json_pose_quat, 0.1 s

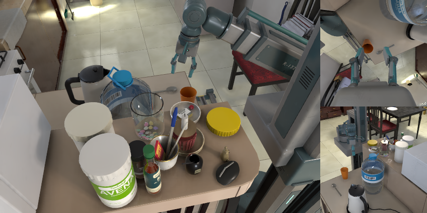R 198 479 297, 5 13 -99, 38 91 14, 52. Base. Camera -482 649 842, 69 -8 -72, -16 -99 -4
{"arm": {"position": [0.198, 0.479, 0.297], "rotation": [0.011, 0.196, 0.978, 0.069], "gripper": 0.052}, "base": [0.000, 0.000, 0.000]}

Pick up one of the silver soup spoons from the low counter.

{"arm": {"position": [0.235, 0.498, 0.263], "rotation": [0.016, 0.289, 0.956, 0.050]}}
